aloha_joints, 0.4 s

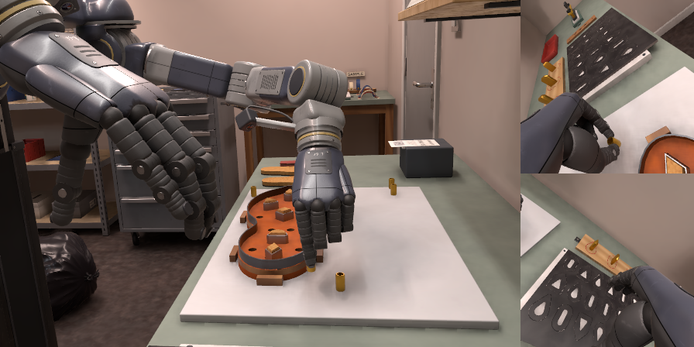R joints 85 69 -48 103 71 -97 2, 418 -443 214, 0 0 -100, 100 0 0, 96, tips 15 -12 123, 21 106 124, 4 106 125, -13 107 122, -28 104 102. L joints -4 76 -76 54 90 -60 -33, 522 -165 62, 0 0 -100, -10 99 0, 0, tips 15 -35 124, 16 -57 125, 7 -43 71, -10 -40 63, -21 -39 57. Torso joints 572. Base. Camera 593 -780 331, -20 95 -24, 98 20 -6
[-0.070, 1.321, -1.335, 0.940, 1.566, -1.048, -0.580, 0.00, 0.015, -0.035, 0.124, 0.016, -0.057, 0.125, 0.007, -0.043, 0.071, -0.010, -0.040, 0.063, -0.021, -0.039, 0.057, 1.482, 1.205, -0.836, 1.791, 1.246, -1.686, 0.035, 1.00, 0.015, -0.012, 0.123, 0.021, 0.106, 0.124, 0.004, 0.106, 0.125, -0.013, 0.107, 0.122, -0.028, 0.104, 0.102, 0.572, 0.000, 0.000, 0.000]

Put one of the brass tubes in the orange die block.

[0.080, 1.362, -1.403, 1.273, 1.487, -1.163, -0.332, 0.00, 0.016, -0.046, 0.122, 0.018, -0.047, 0.122, 0.007, -0.043, 0.066, -0.010, -0.041, 0.058, -0.021, -0.040, 0.053, 1.483, 1.205, -0.836, 1.792, 1.245, -1.686, 0.035, 1.00, 0.015, -0.012, 0.123, 0.021, 0.106, 0.124, 0.004, 0.106, 0.125, -0.013, 0.107, 0.122, -0.028, 0.104, 0.102, 0.572, 0.000, 0.000, 0.000]
